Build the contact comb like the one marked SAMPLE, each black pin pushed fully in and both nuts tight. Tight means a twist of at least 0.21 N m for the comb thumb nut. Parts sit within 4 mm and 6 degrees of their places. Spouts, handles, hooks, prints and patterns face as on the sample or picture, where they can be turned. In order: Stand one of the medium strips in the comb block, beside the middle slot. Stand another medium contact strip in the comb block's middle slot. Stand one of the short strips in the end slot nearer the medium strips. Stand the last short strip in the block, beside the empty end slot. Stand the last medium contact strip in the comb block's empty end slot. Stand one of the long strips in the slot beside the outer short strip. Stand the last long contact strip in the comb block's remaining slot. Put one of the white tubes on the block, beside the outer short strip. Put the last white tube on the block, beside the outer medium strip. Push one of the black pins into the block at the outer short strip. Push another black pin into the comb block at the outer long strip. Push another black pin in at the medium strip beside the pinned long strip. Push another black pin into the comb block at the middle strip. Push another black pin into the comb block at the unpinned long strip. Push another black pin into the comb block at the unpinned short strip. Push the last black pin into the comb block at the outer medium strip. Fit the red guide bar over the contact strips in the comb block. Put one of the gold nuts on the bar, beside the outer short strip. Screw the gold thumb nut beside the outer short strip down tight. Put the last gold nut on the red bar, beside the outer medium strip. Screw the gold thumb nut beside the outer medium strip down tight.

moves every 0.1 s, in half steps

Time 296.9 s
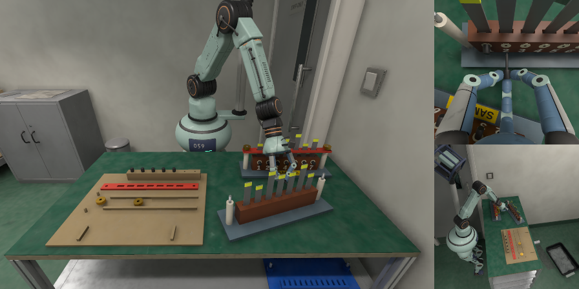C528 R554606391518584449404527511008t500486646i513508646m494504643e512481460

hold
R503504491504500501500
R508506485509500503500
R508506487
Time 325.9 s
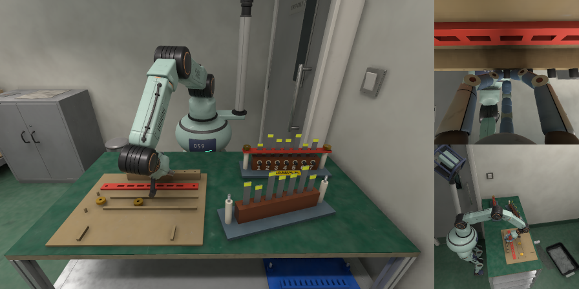C528 R446604408499562579414460531012t500486646i513508646m489506646e461515427

R500496500t500504498i495497497m505497497
R500488500t500505499i495496498
R500480500t500504499i496495498
R500474500
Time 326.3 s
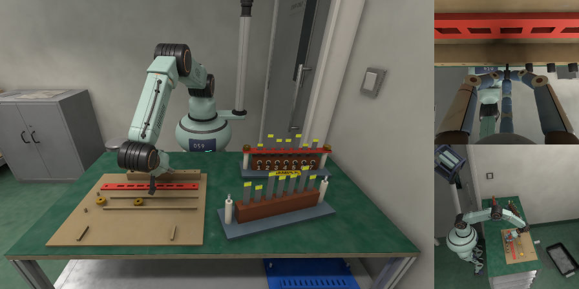C528 R446601408499562579414460531008t500487646i512508646m493504644e461514428

R500466500t500504498m501499500
R500458500i495494497
R500466500
Rm502499499
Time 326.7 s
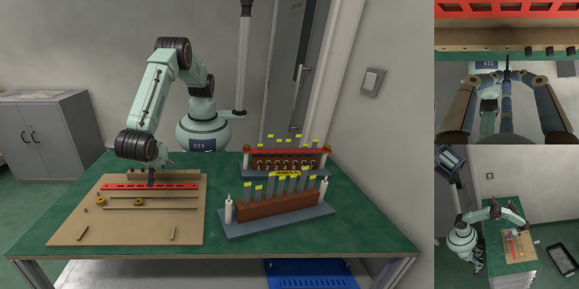C528 R446594408499562578414460531008t500487646i511508646m493504644e461509430

R500498500
hold
hold
R510492496494498499500
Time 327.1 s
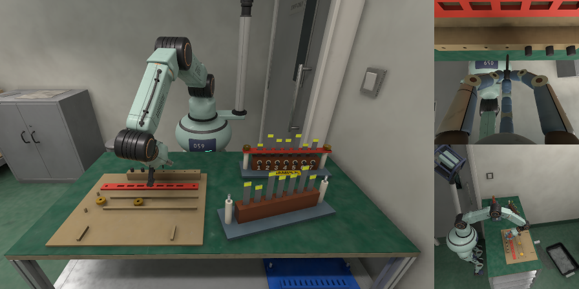C528 R446594408499562578413460531007t500487646i512508646m493504644e461509430

R521486494485498496500
R535488492477498496500t500505498i496493497
R547496488471496495500
R559502486468496493500
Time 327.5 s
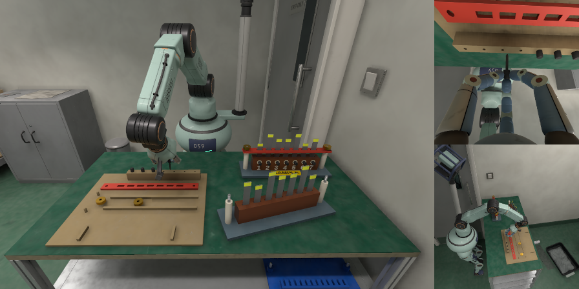C528 R453592406500574568412468534007t500486646i512507646m493504644e466500435

R566504485466496491500
R570506484464496492500
R573506486464498492500
R575508488464498492500
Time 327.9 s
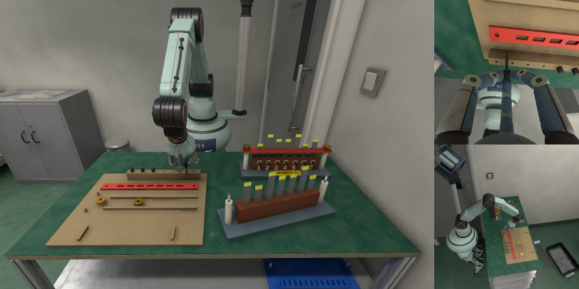C528 R471595401503590543409485538007t500486646i512507646m494504644e472488443

R577508487464496492500i496494497m501500500
R575508488466496491500
R573510488466496491500
R573510486464496492500
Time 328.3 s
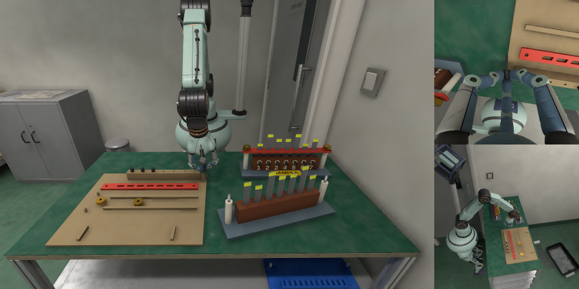C528 R487597398508598519407500537007t500486646i512507646m494504644e479480451

R573510488464498492500m499500500
R571510488464498492500
R571510488464496492500
R571508488464496492500i496495497m501500499
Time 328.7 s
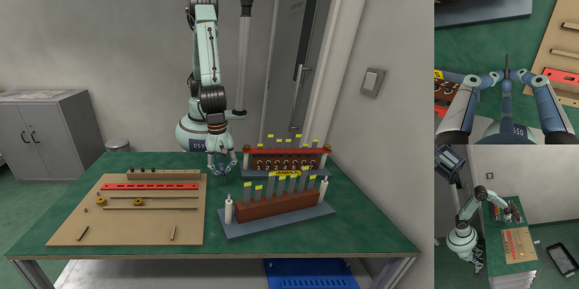C528 R503600394513599493407515533008t500486646i512507646m493504644e484475457

R573508486464496492500
R577508485464496492500
R579508487466496493500
R577510485465496496500
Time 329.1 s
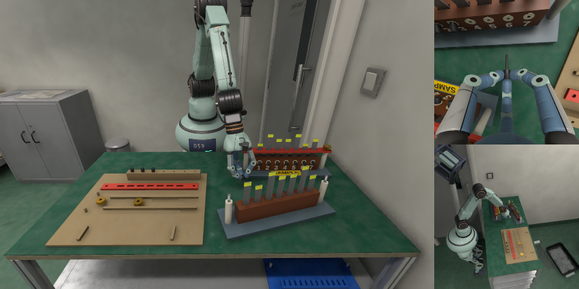C528 R518601391518594470407526525007t500487646i512507646m494504643e491474460

R576510483463496498500
R572508484464498502500
R565508487468502505500
R549516490475502506500
